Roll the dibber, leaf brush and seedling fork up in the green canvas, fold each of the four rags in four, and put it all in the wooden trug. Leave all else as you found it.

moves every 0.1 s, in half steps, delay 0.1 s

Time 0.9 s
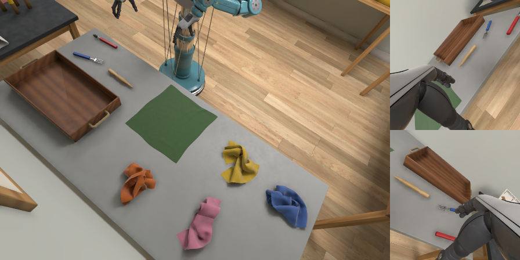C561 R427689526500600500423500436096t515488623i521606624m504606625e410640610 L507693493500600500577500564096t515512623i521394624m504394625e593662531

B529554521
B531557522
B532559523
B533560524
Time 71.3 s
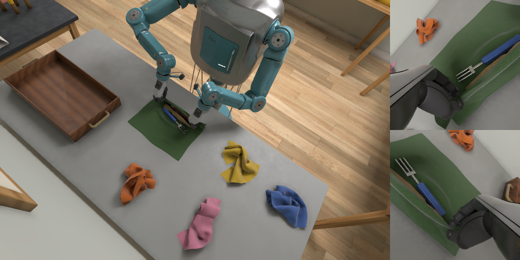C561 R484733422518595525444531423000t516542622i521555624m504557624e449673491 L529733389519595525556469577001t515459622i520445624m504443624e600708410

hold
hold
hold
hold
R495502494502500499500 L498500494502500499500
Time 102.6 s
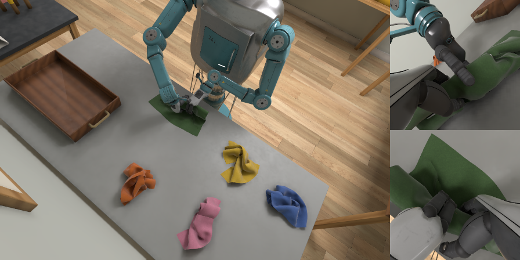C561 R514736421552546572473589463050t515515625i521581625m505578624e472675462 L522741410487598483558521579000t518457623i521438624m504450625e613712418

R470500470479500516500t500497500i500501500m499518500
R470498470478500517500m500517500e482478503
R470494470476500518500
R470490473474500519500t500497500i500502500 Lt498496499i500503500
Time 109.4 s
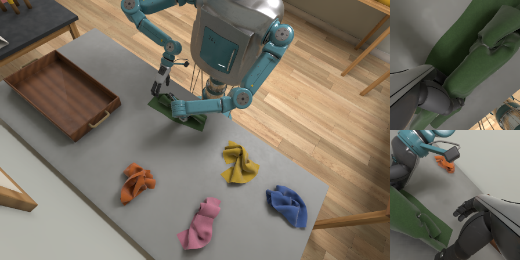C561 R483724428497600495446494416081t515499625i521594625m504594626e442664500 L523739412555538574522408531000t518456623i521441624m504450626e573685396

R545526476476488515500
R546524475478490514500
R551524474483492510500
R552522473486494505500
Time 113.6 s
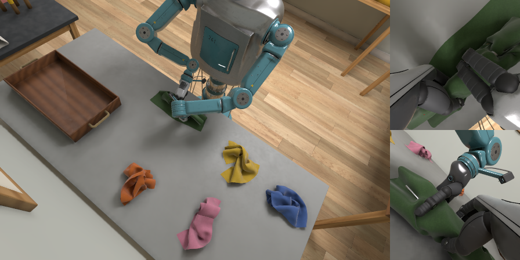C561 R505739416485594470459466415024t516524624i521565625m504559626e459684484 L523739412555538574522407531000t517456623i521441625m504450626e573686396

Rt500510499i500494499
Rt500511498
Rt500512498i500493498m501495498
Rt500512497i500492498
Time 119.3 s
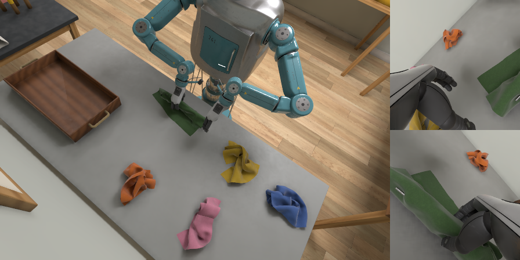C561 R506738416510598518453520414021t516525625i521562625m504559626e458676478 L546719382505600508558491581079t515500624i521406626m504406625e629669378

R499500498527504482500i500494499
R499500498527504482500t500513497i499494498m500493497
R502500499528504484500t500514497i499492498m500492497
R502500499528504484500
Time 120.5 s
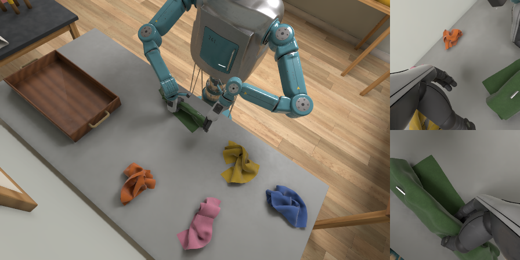C561 R508738418544563564466577447020t517526625i521562626m504560627e466675467 L546719382505600508558491581079t515500624i521406626m504406625e629669378

R501504502519502488500
R501502502519502488500
R501502502516502488500
R501502502514502489500
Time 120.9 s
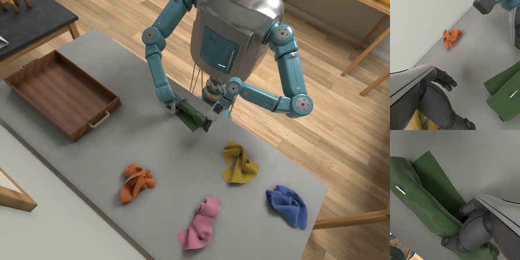C561 R508738419550549571472587459020t516525625i521561626m504559627e471676464 L546719382505600508558491581079t515500624i521406626m504406625e629669378

R501502502514502492500
hold
hold
R498500501
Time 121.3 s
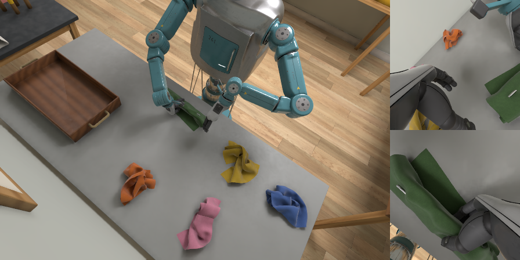C561 R509738419554539574477592468020t516525625i521561626m504559627e476677461 L546719382505600508558491581079t515500624i521406626m504406625e629669378

hold
hold
hold
hold
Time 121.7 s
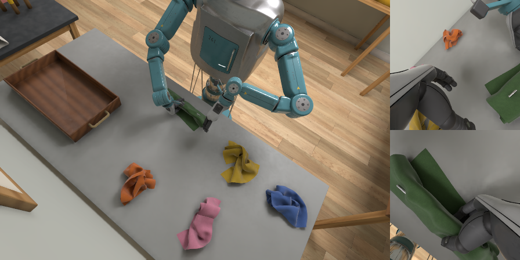C561 R508738420554540574477592468020t516525625i521561626m504559627e475677461 L546719382505600508558491581079t515500624i521406626m504406625e629669378

hold
L493506510495500504500
L485510524489500508500
L480514533486500511500
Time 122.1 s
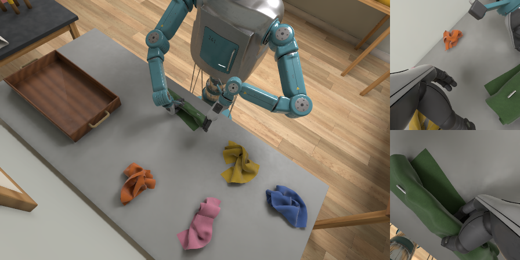C561 R508738420554540574477592468020t516525625i521561626m504559627e475677461 L545720383504600506558493581079t515500624i521406626m504406625e629670378

L478516537483500510500
L474518539481500512500
L470520543481502514500
L466522545481502514500e460542520
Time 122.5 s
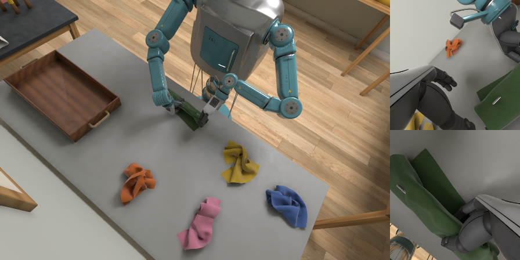C561 R508738420554540574477592468020t516525625i521561626m504559627e475677461 L540723390495600493558508581079t515500624i521406626m504406625e623677380

L465522546479500516500e454544522
L461520544482500513500
L456520545489500508500
L452520546492500506500
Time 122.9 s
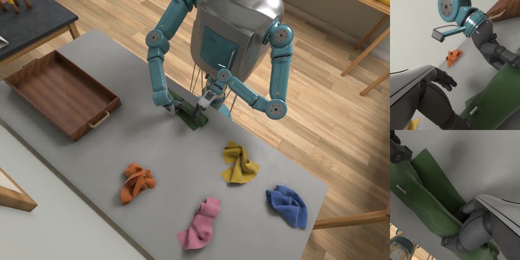C561 R508738420554540574477592468020t516525625i521561626m504559627e475677461 L531728399486597480557524578079t515500624i521406626m504406625e614686385

L452520546494500505500
L458520541495500504500e448524527
L464520535495500504500t500499500i500501500m500501500
L472524523t500496500
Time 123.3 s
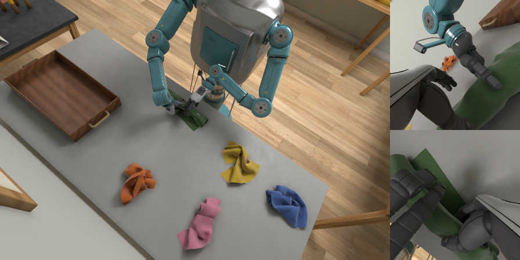C561 R508738420554540574477592468020t516525625i521561626m504559627e475677461 L522732408483596476556529577079t515500624i521406626m504406625e602694391

L480528517498500501500t500499500
L487532510
L492532506
L497522502t500501500
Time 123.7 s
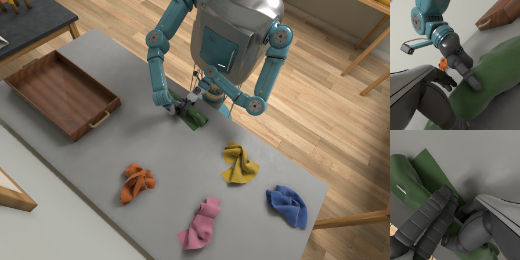C561 R508738420554540574477592468020t516525625i521561626m504559627e475677461 L518738411482595475556531577077t515499624i521407626m504406625e597697395

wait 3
Lt500498500i500501500m500503500
Lt500496500i500504500m500505500
Lt500496500m500505500
Lt500496500i500504500m500505500
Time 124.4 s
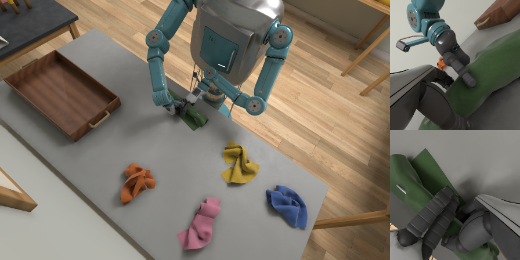C561 R508738420554540574477592468020t516525625i521561626m504559627e475677461 L518740411482595475556531577075t515498624i521408626m504409625e598698396

Lt500496500i500504500m500505500
Lt500496500m500505500
Lt500496500i500504500m500505500
Lt500496500i500504500m500505500
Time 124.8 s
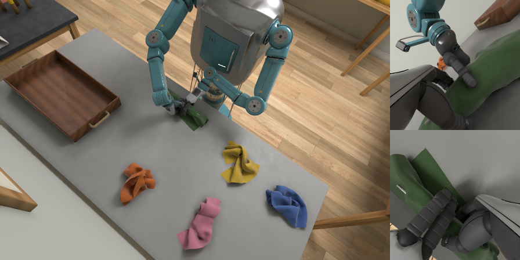C561 R508738420554540574477592468020t516525625i521561626m504559627e475677461 L518739411482595475556531577064t515493624i521413626m504415625e598698396

Lt500496500i500504500m500505500
Lt500496500i500504500m500505500
Lt500496500i500504500m500505500
Lt500496500i500505500m500505500
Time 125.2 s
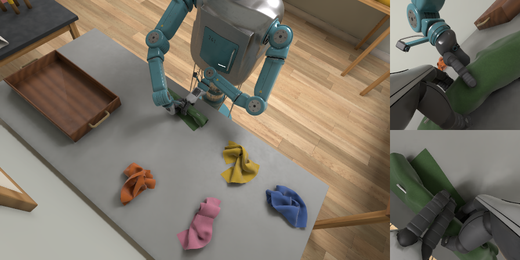C561 R508738420554540574477592468020t516525625i521561626m503559627e475677461 L518739411482595475556531577055t515490624i521417626m504421625e598698396

Lt500496500i500505500m500505500
Lt500496500i500505500m500505500
Lt500496500i500506500m500505500
Lt500495500i500506500m500505500
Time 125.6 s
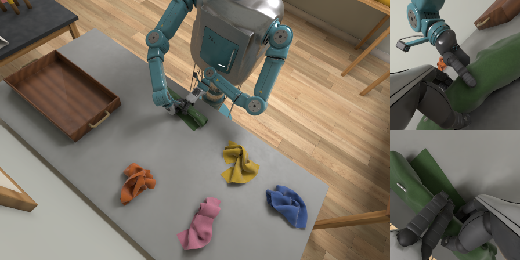C561 R508738420554540574477592468020t516525625i521561626m503559627e475677461 L518739411482595475556531577046t515486624i521423626m504427625e598698396

Lt500495500i500506500m500505500
Lt501495500i500506500m500505500
Lt501494500i500506500m500505500
Lt501494500i500507500m500505500
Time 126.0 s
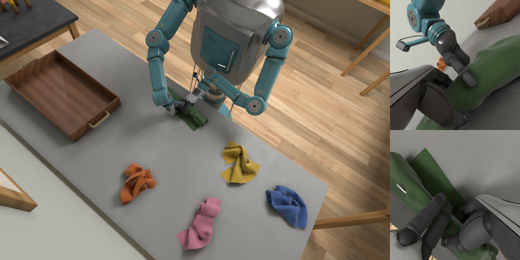C561 R508738420554540574477592468020t516525625i521561625m504559627e475677461 L518739411482595475556531577037t514483625i521430626m504433626e598698396

Lt501497500i500507500m500506500
Rm501492497 Lt501498499i500507499m500501499
Li500508499
Lt501496499i500504499m500502499
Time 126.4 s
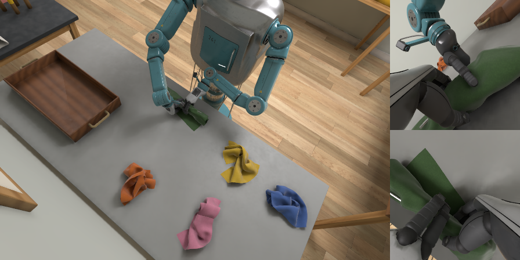C561 R508738420554540574477592468018t515527625i521561625m504558626e475677461 L518740411482595475556531577033t514484625i521435626m504436626e598698396

Lt502491499i500505498m500504499
Lt502487499i499507498m500505499
Lt502485498i499508497m500505498
Lm500504499
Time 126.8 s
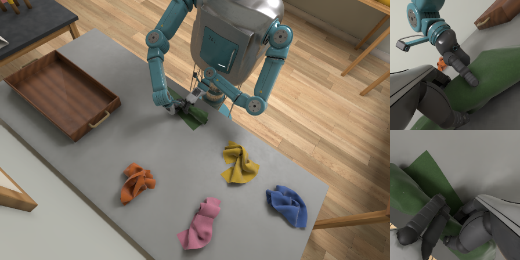C561 R508738420554540574477592468014t514529624i521559625m504557627e475677461 L518740411482595475556531577030t514482624i521437625m504438625e598698396

Li500508498
hold
Lm500501500
R502500499502500499500 Lt502492499i500508498m500502500
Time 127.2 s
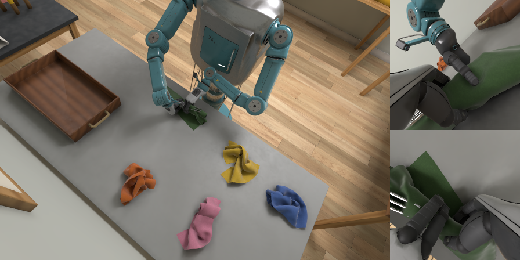C561 R508738420554540574477592468013t514529624i521558625m504557627e475677461 L518740411482595475556531577021t514476623i521439625m504442624e598698396

Lt502491499
hold
Lt502490499i499509498m500501500
Lm500501500
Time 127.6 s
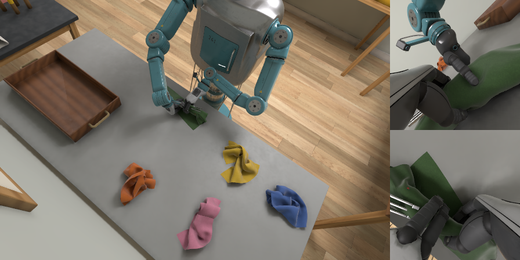C561 R508738420554539575477592468013t514530624i521558625m504557627e476677461 L518740411482595475556531577020t513476624i521439625m504443624e598698396

Lm500502500
Lt503489498i500510497
hold
Lm500502499
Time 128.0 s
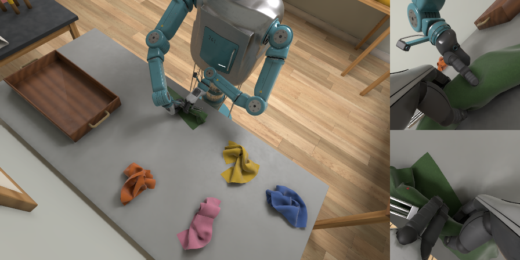C561 R508738420554539575477592468013t514530624i521558625m504557627e476677461 L518740411482595475556531577019t513476624i521439626m504444624e598698396

hold
hold
hold
hold
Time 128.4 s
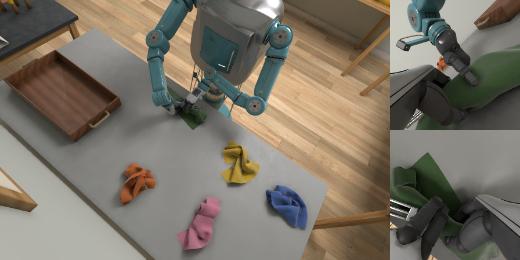C561 R508738420554539575477592468012t514530624i521558625m504557627e476677461 L518740411482595475556531577017t513475624i522441625m504446624e598698396

hold
Lt502495499i499502499m500494501
Lt502506501i500487501m500482502
Lt502514501i500478501m500478502
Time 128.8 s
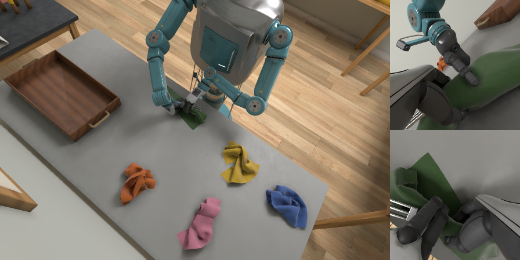C561 R508738420554539575477592468012t514530624i521558625m504557627e476677461 L518740411482595475556531577017t514475624i521440625m504445624e598698396

Lt501516501i500476500m500476501
Lt501514500m500484500
Lt500506499i500494499
Lt500501500
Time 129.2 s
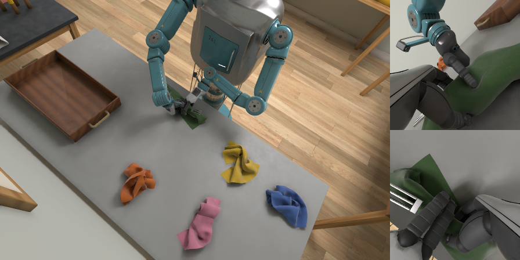C561 R508738419554539575477592468010t516532623i521558625m504555626e476677461 L518739411482595475556531577057t515490625i521417626m504419626e598698396

Lt500499500
hold
hold
hold
L501496502t500502500i500498500m500498500
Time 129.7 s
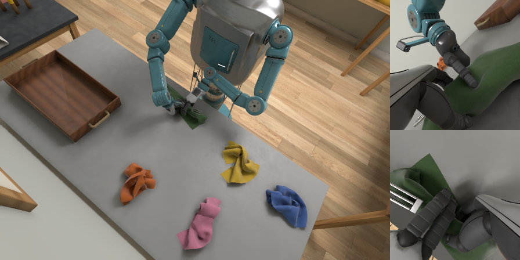C561 R508738420554539575477592468009t516532623i521558625m504555626e476677461 L518739411482595475556531577060t515491625i521416625m504416626e598698396

L505492504502500499500t500507500i500493500m500493500
L506486505503502498500
L507482502
L507478502503500498500e497490490
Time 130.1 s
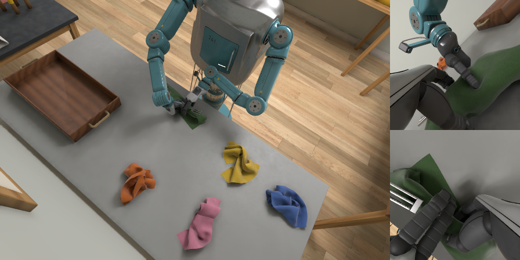C561 R508738420554539575477592468009t516532623i521558625m504555626e476677461 L519737412483596476557529577072t515497625i521409625m504410626e598697396

L508472501506500498500
L509462498506502495500
L513452490508506494500
L521438482510508493500
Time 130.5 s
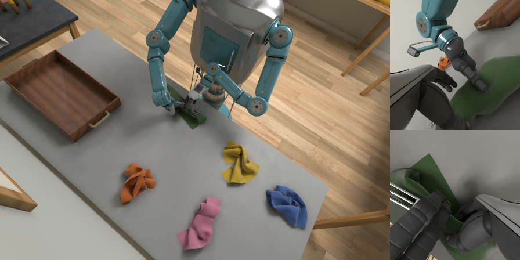C561 R508738420554539575477592468009t516532623i521558625m504555626e476677461 L520731412485597480558525577074t515498625i521409625m504409626e598695394

L532430473512512489500t500498500i500503500m500503500e526456455
L538446467512516489500t500495500i500506500m500505500
L539470466510522490500
L542490463507528490500t500496500i500504500m500505500
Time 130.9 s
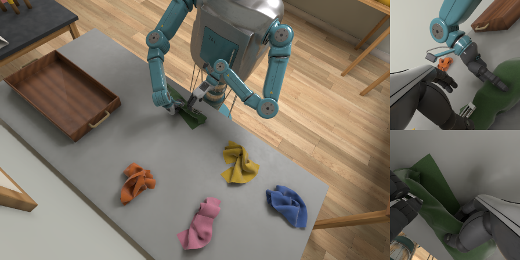C561 R508738420554539575477592468009t516533623i521558625m504555626e476677461 L527719407490599489567515573068t515495625i521413625m504412626e604687385

L544498459506534491500t500499500i500501500m500501500
L545502456506536491500t500495500i500504500m500502499
L546504455507536492500t500499500i500501500m500501500
L545504456505534494500t500498500i500502500
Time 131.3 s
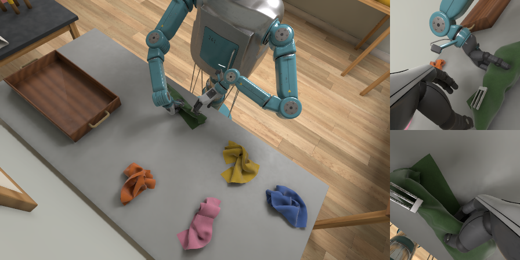C561 R508738420554539575477592468009t516533623i521558625m504555626e476677461 L537719399495600495584507555061t515492625i521416625m504415625e622677380

L543504458505534494500t500494500i500505500m500504500e573436498
L538504461505534494500t500496500i500504500m500505500
L534504465503534498500t500496500
L532508469501534502500t500498500i500502500m500501500
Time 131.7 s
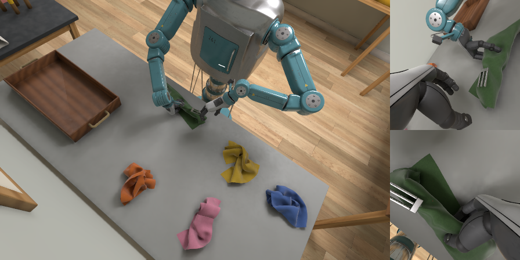C561 R508738420554539575477592468009t516533623i521558625m504555626e476677461 L546720390499600499595501532052t515487625i521420625m504419625e638664379

L530512470501534504500t500493500i500505500m500502500
L527514472501532504500t500499500i500501500m500501500
L526516475501530504500i500499500
L523518478499528506500
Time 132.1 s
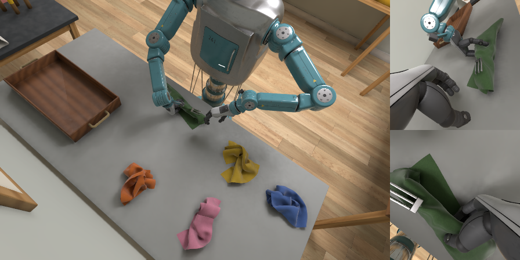C561 R508738420554539575477592468009t516533623i521558625m504555626e476677461 L551722384496600500599504509047t515484625i521423625m504421625e647658382

L522520479498526504500
L518520481498524504500
L515518484500524503500
L512516486500522503500
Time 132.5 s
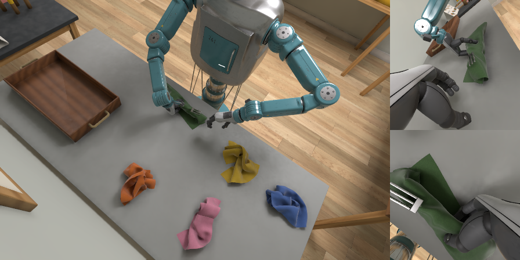C561 R508738420554539575477592468009t516533623i521558625m504555626e476677461 L556726380493600501599508491049t515485625i521421625m504421625e650656383

L512514489500518503500
L507510492500510503500
L503504498500504500500
hold
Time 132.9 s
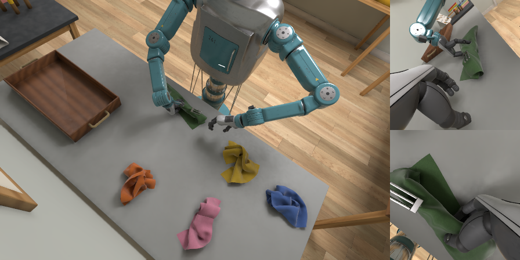C561 R508738420554539575477592468009t516533623i521558625m504555626e476677461 L557728378491600501598509481049t515485625i521421625m504421625e650656383

hold
hold
R498492497494500505500
R495484494489500508500e474484512
R493478490486500511500
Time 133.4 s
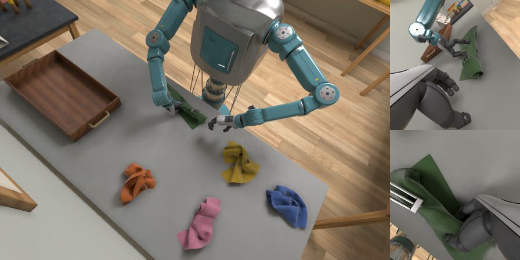C561 R508738419554541574476591467009t516533623i521558625m504555626e475677461 L557728378491600501598509481049t515485625i521421625m504421625e650656383

R493478490486500511500
R490476487484500512500 L500500500
R489476486481502512500
R487476482480502513500
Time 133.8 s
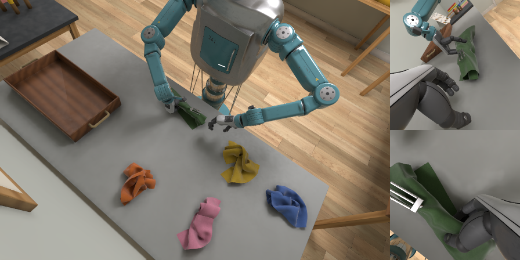C561 R506734417550553569469585457009t516533623i521558625m504555626e469673463 L557728378491600501598509481049t515485625i521421625m504421625e650656383

R486476481481500514500
R483478478479500516500
R482480476479500516500
R480480473478500517500
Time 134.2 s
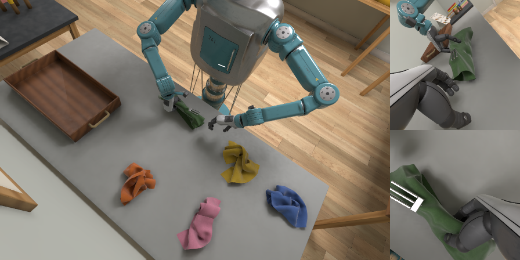C561 R503729413544567560460574446009t516533623i521558625m504555626e465670465 L557728378491600501598509481049t515485625i521421625m504421625e650656383

R476480468476500518500
R472478463474500519500
R471480462474500519500
R469484458474500519500
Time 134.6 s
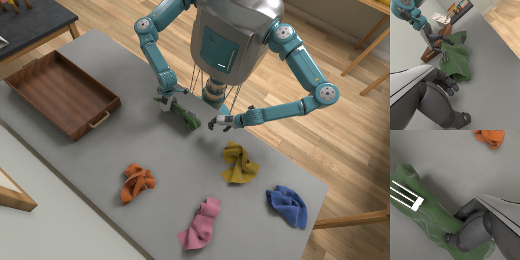C561 R498726405534581547452558434008t516533623i521558625m504555626e462666466 L557728378491600501598509481049t515485625i521421625m504421625e650656383

R468486457474500519500
R466488455474500519500e494484499
R466492455474500519500e496486498
R463496450476500518500e502492496
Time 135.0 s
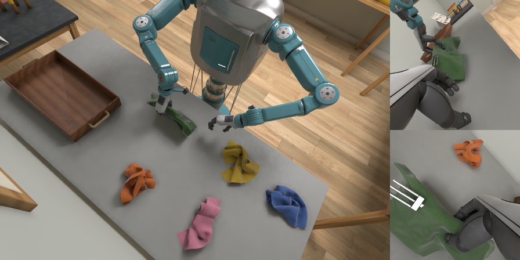C561 R491723396522592531445538425008t516533623i521558624m504555626e461663466 L557728378491600501598509481049t515485625i521421625m504421625e650656383

R461500444478500517500e508498491
R459500438478500514500e514500485
R460504437478500514500e517500482
R464506442479500516500
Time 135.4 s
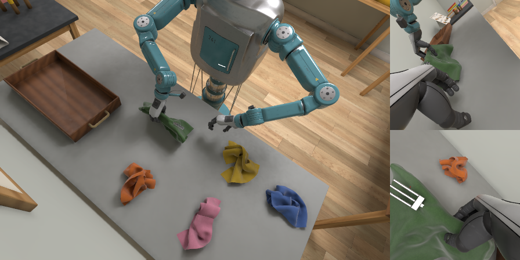C561 R483723384511598515442519421008t516534623i521557624m504555626e463662464 L557728378491600501598509481049t515485625i521421625m504421625e650656383

R470506453479500516500
R479510468481500514500
R490516483482500513500
R500534497486500511500
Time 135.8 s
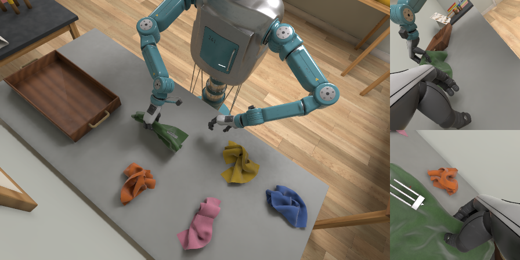C561 R476725373501600501441501419007t516534623i521557624m504554626e466663461 L557728378491600501598509481049t515485625i521421625m504421625e650656383

R505548506489500508500
R507548512
R512538516
R516532521497500500500
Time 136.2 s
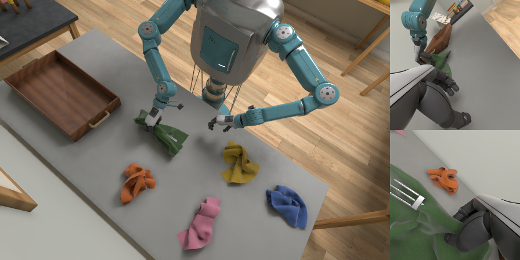C561 R476733373495600493441492419007t516534623i521557624m504554626e467669463 L557728378491600501598509481049t515485625i521421625m504421625e650656383

R519528526
R520522530
R524516532e493508510
R525518534
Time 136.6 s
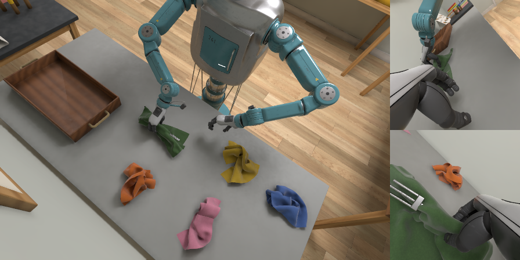C561 R480738378495600492441490420007t516534623i521557624m504555626e466673466 L557728378491600501598509481049t515485625i521421625m504421625e650656383

R522520533t500505499i500496499m500495498
R515520524t500506499
Rt499505499i499496499m500494498
Rt499507499
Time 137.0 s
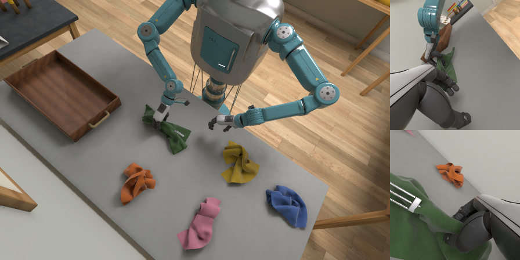C561 R484739383495599491442489420011t517532624i521558625m504558626e464674468 L558728379491600501598509481049t515485625i521421625m504421625e650656383

R502512506t499507499i499496499
hold
R499496496498500501500t500507498
Ri500496499
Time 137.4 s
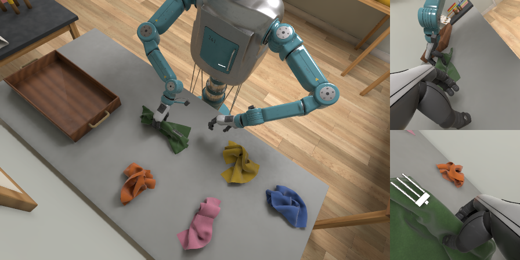C561 R484740383495599491441490420016t515529625i521558625m504560628e464674468 L557728378491600501598509481049t515485625i521421625m504421625e650656383

R498498497t500508498
L500500500
hold
Rm500495498
